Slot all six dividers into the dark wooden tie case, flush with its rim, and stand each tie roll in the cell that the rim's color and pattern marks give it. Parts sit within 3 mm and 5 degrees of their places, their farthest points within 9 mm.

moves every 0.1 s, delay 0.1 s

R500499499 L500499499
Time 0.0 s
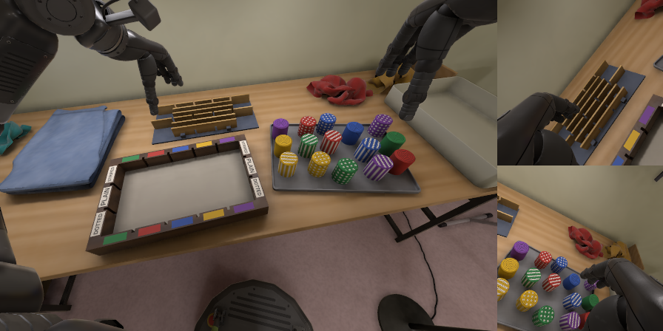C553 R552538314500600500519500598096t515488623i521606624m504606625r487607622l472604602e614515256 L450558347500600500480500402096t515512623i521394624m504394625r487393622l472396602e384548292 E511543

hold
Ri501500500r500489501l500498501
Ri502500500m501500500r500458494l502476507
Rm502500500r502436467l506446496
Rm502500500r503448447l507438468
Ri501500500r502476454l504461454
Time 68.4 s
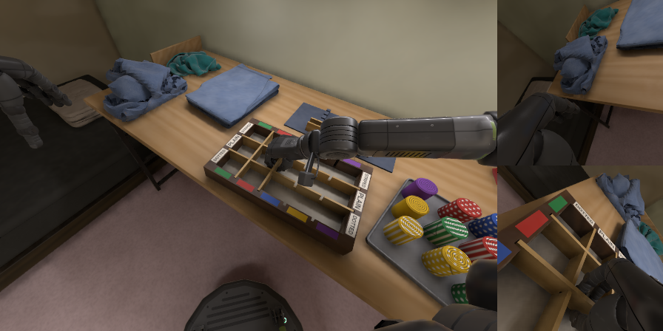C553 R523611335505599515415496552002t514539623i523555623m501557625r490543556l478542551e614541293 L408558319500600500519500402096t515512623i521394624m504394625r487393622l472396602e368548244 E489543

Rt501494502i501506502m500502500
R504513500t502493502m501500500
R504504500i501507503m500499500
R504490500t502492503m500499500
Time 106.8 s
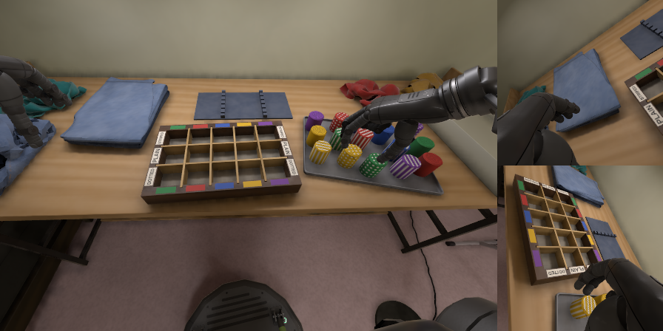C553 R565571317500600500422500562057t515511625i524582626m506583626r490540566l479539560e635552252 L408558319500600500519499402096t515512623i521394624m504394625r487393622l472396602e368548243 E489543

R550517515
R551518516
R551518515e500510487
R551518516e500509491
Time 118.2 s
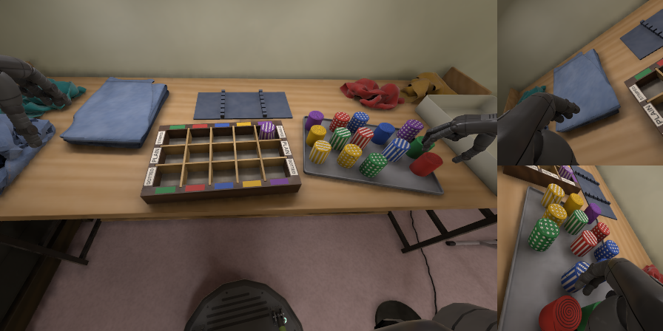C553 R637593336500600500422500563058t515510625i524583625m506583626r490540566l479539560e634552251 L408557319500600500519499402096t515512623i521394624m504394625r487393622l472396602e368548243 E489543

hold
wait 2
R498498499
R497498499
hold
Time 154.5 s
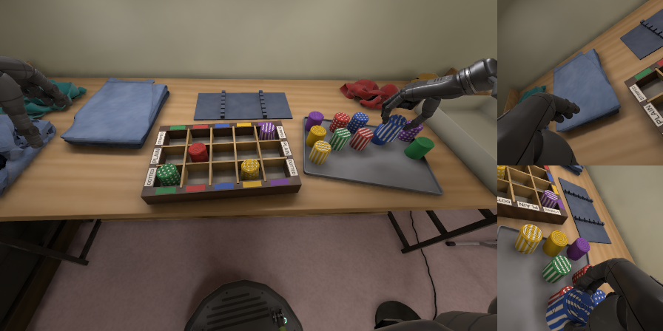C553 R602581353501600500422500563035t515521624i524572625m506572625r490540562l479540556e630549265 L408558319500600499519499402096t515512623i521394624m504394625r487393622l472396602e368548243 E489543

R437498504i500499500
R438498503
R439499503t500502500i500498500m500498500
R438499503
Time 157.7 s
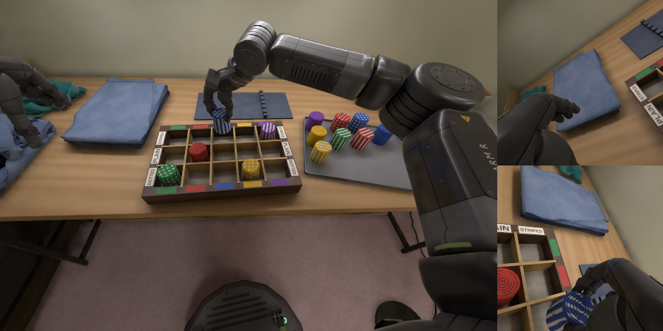C553 R481585362500600500422500563034t515521624i524571626m507570625r491540565l479539558e572542315 L409558319500600499519499402096t515512623i521394624m504394625r487393622l472396602e368548243 E489543

R501509499
R501519499
R501532498e500513501
R501536499e500515501
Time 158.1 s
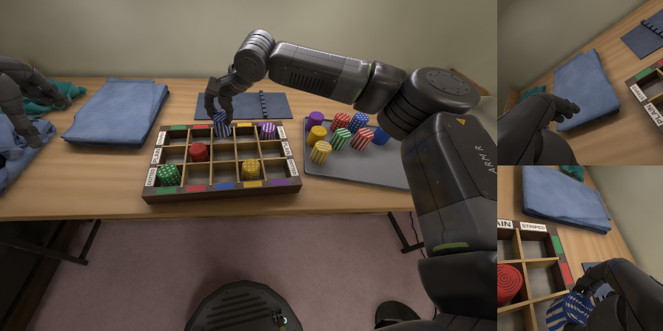C553 R481591362500600500422500563034t515521624i524571626m507570625r491540565l479539558e572545316 L409558319500600499519499402096t515512623i521394624m504394625r487393622l472396602e368548243 E489543

R501533498e499514501
R501523499
R501511499t500498500i500503500m500503500l500500501
R501504500t500493500i500508500m500508500r500500501
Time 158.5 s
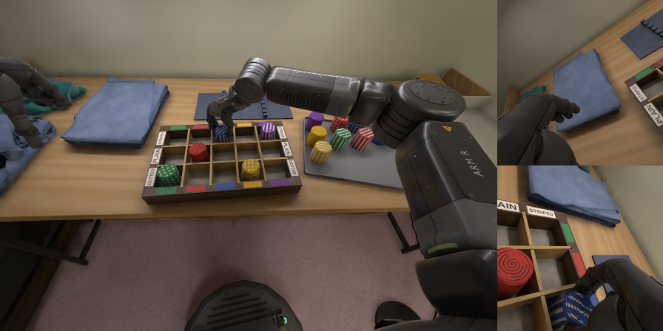C553 R481601361500600500422500563034t515521624i524571626m507570625r491540565l479539558e572549316 L409558319500600499519499402096t515512623i521394624m504394625r487393622l472396602e368548242 E489543

R501501499t500490500i500512500m500512500l500500501
Rt500491500
hold
Ri500506500
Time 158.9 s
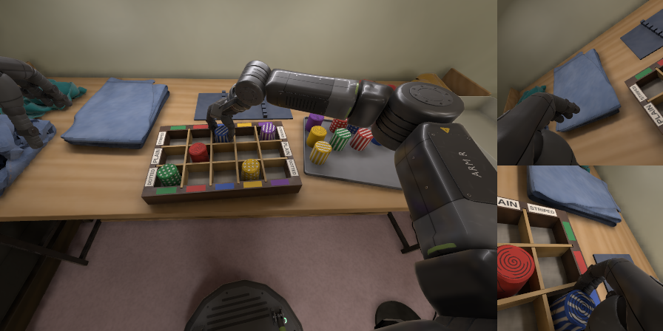C553 R481602361500600500422500563053t515512624i524579625m507581625r491540565l479539559e572549316 L409558319500600500519499402096t515512623i521394624m504394625r487393622l472396602e368548243 E489543

R500499500i500506500m500502501
R500494500i500507500
R500485500i501507500m499503501
R505473498i501507500
R515463496i501500500m500500499
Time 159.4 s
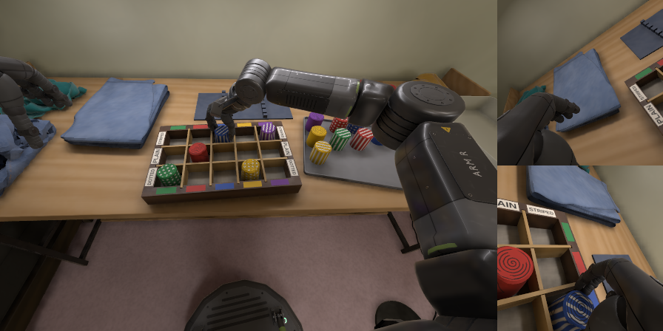C553 R481600361500600500422500563058t515510624i523585625m506583626r491540565l479539559e572549316 L408558319500600499519499402096t515512623i521394624m504394625r487393622l472396602e368548243 E489543

R531466493i500497500
R547479490e541490486
R559493487
R563499486
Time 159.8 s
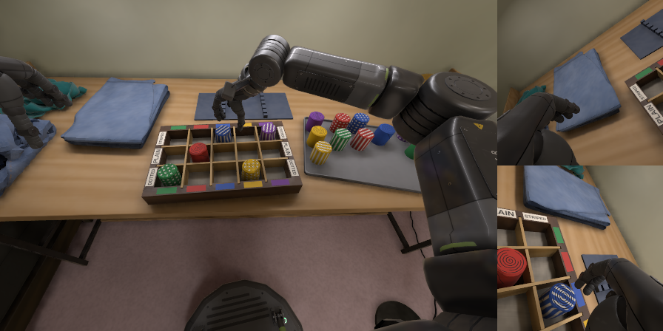C553 R493589359500600501422500563058t515510624i524584625m506583625r491540565l479539559e587544311 L409558319500600500519499402096t515512623i521394624m504394625r487393622l472396602e368548243 E489543

R563499486
R562499486
R561499487e546503466
R561499487e542501464
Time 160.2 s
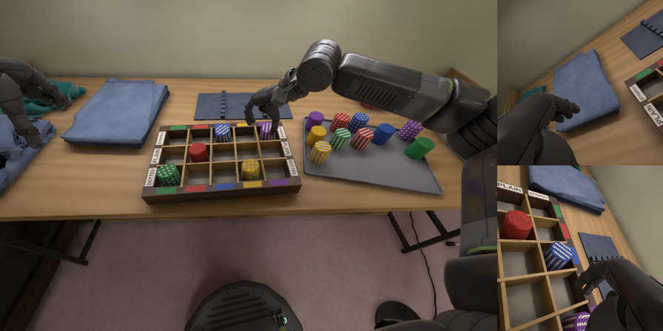C553 R516589354500600501422500563058t515510624i524583625m506583625r491540565l479539559e606546299 L408558319500600500519499402096t515512623i521394624m504394625r487393622l472396602e368548243 E489543

R561499487
R561498486
R561501486
R559505487
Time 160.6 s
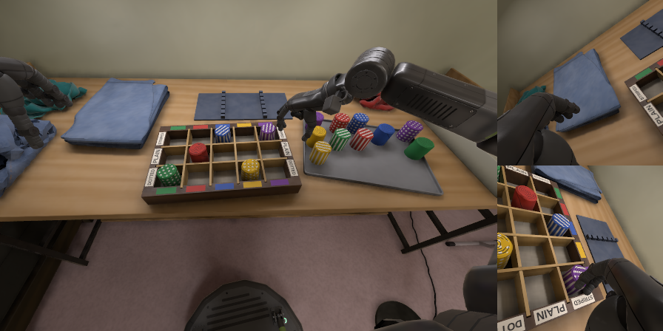C553 R539589349500600501422500563058t515510624i524583625m506583625r491540565l479539559e621548284 L408558319500600500519499402096t515512623i521394624m504394625r487393622l472396602e368548243 E489543

R551510489
R538511492
R522510495
hold
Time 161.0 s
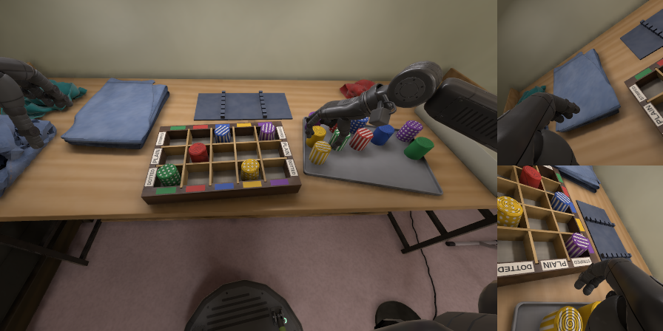C553 R557592346500600500422500563058t515510624i524583625m506583625r491540565l479539559e627550273 L408558319500600500519499402096t515512623i521394624m504394625r487393622l472396602e368548243 E489543

R502501499
hold
hold
hold
hold
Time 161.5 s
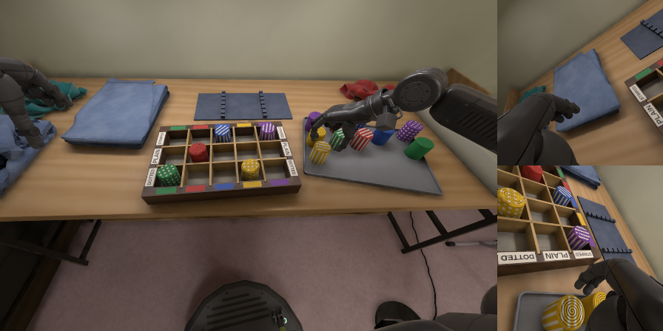C553 R558593346500600500422500563058t515510624i524583625m506583625r491540565l479539559e628550272 L408558319500600499519499402096t515512623i521394624m504394625r487393622l472396602e368548243 E489543

R499499499
hold
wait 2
R499503502
R499508504
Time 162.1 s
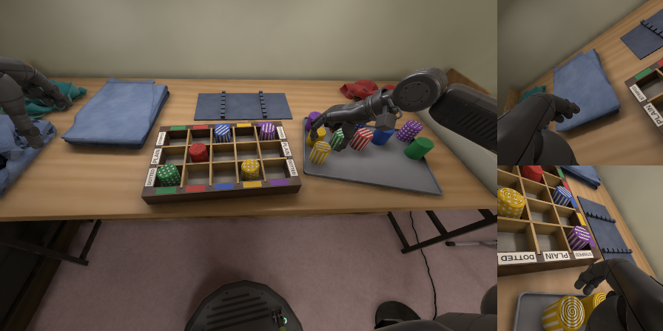C553 R558594346500600500422500563058t515510624i524583625m506583625r491540565l479539559e628550273 L408558319500600499519499402096t515512623i521394624m504394625r487393622l472396602e368548243 E489543

R499514504
R500517502
R500517500
R500514499t500503500i500497500m500498500
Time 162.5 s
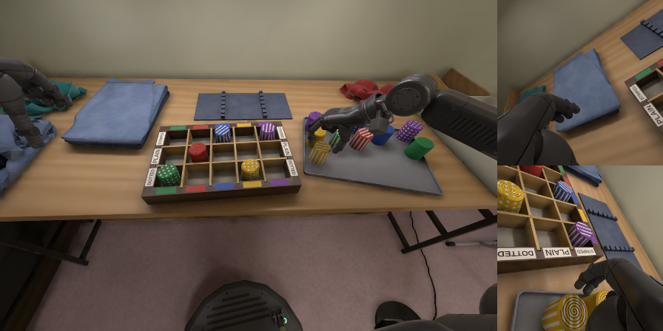C553 R558598347500600500422500563058t515510624i524583625m506583625r491540565l479539559e627551273 L408558319500600499519499402096t515512623i521394624m504394625r487393622l472396602e368548243 E489543

R500508499t500508500i500492500m500492500
R500504499t500502500i500499500m500499500
Rt500504500i500499500m500499500r500500499l500500499
Rt500503500i500496500m500497500r500500501l500500501
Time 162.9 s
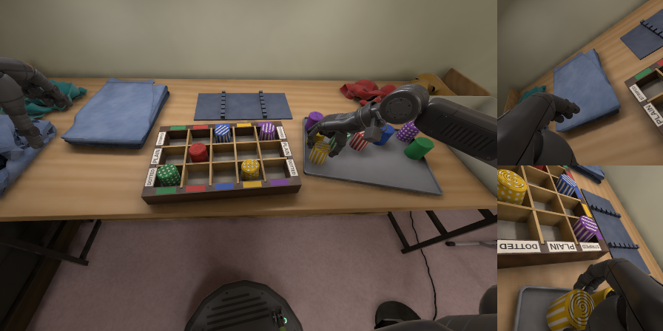C553 R558603347500600500422500563050t515515624i524579625m506579625r491540565l479539559e627552274 L408558319500600499519499402096t515512623i521394624m504394625r487393622l472396602e368548243 E489543

Rt500504500i500495500
Rt500504500i500495500l500500501
Rt500504500i500496500m500496500
Rt500503500i500498500m500499500r500500499l500500499
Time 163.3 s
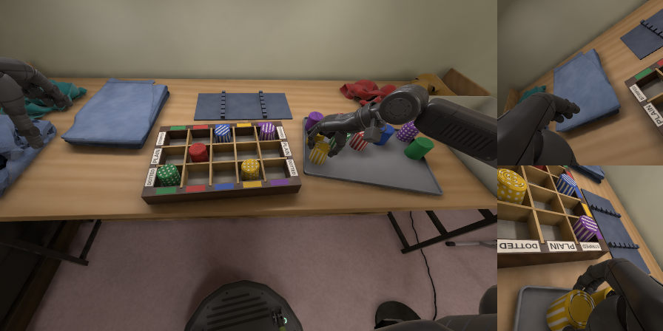C553 R558603347500600500422500563044t515517625i524575626m506576625r491540566l479539560e627552274 L408558319500600499519499402096t515512623i521394624m504394625r487393622l472396602e368548243 E489543

Rt500504500i500498500m500498500r500500498l500500498
Ri500498500r500500497l501500497
Ri500497500m500498500r500500497
Rt500504499m500497500l500501498
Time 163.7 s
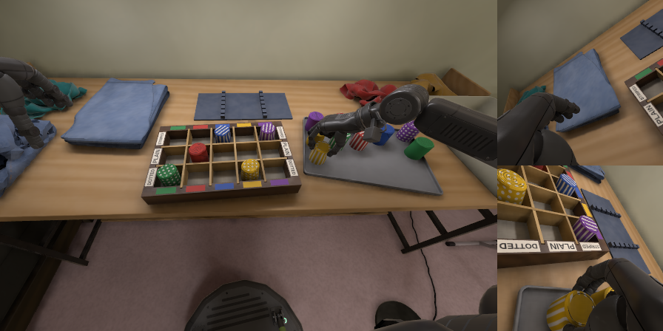C553 R558603347500600500422500563039t515520625i524573626m506574625r491540564l479539557e627552274 L408558319500600499519499402096t515512623i521394624m504394625r487393622l472396602e368548243 E489543

R500494499i499497499r499501498
R500485499t500504499
R499469499l500500499
R499453499i500498500
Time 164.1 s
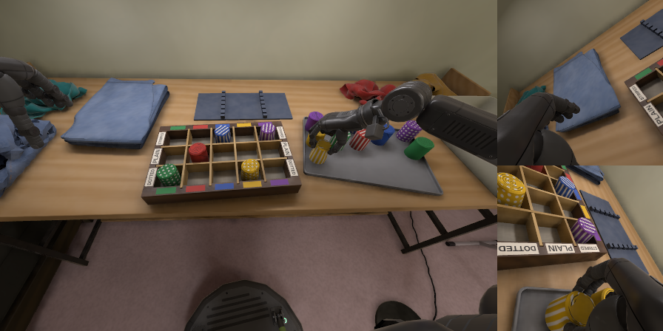C553 R558598347500600500422500563035t515521624i523571625m506573625r490541562l478540556e627551273 L408558319500600499519499402096t515512623i521394624m504394625r487393622l472396602e368548243 E489543

R489448502e495487510
R473456507e486485524
R455471512m500498500
R444487515
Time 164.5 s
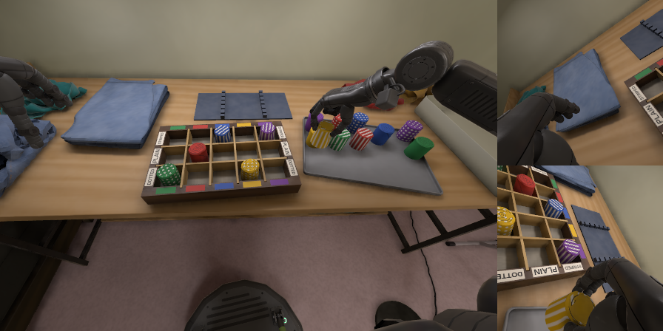C553 R549582350500600500422500563035t515522624i524570625m506573625r490541562l478540556e622546281 L408558319500600500519500402096t515512623i521394624m504394625r487393622l472396602e368548243 E489543

R440495516t500501500m500499500l501500501
R438499516r500500501
R439498515e458491540
R439499515r500499502l500500501e456491537
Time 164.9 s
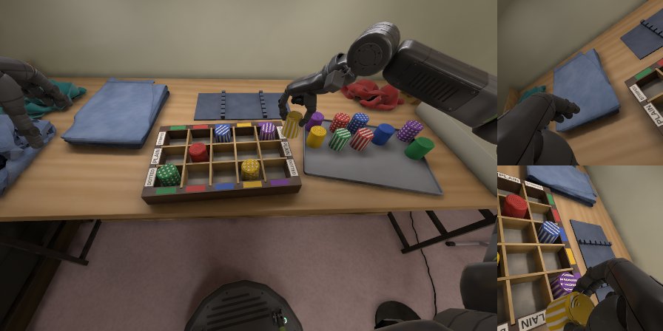C553 R526581356500600499422501563035t515521624i523570625m506572625r490541562l479540556e609544297 L408558319500600499519499402096t515512623i521394624m504394625r487393622l472396602e368548243 E489543

R441500516e455492533
R440504516l500500501e452497531
R450507513r500500501e458499524
R463510509
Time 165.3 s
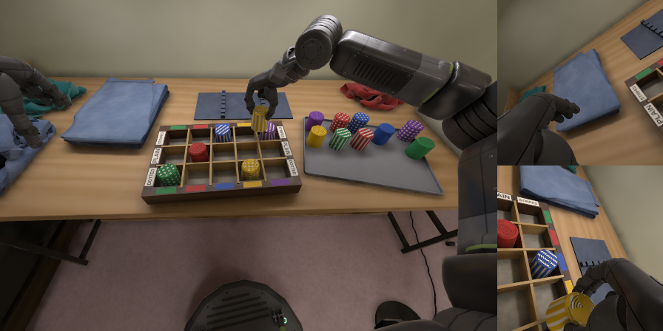C553 R504582362501600500422501563035t515521624i523570625m506572625r490540564l478540557e591541308 L409558319500600500519500402096t515512623i521394624m504394625r487393622l472396602e368548243 E489543

R479509505
R491504502t500501500l501500501
hold
hold
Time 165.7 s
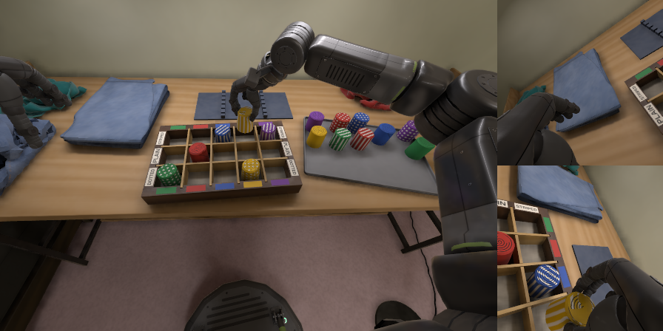C553 R499585363501600500422500563035t515521624i523570625m506572625r490540564l479540558e587542311 L409558319500600499519499402096t515512623i521394624m504394625r487393622l472396602e368548242 E489543

hold
hold
hold
R502499499
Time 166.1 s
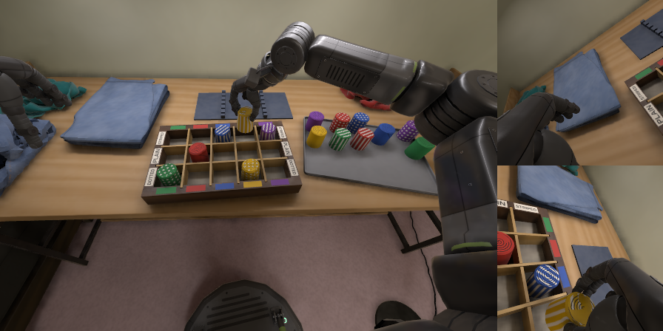C553 R499585363500600500422500563035t515521624i523570625m506572625r490540565l479540558e587542311 L408558319500600500519499402096t515512623i521394624m504394625r487393622l472396602e368548243 E489543

hold
hold
hold
R502509500
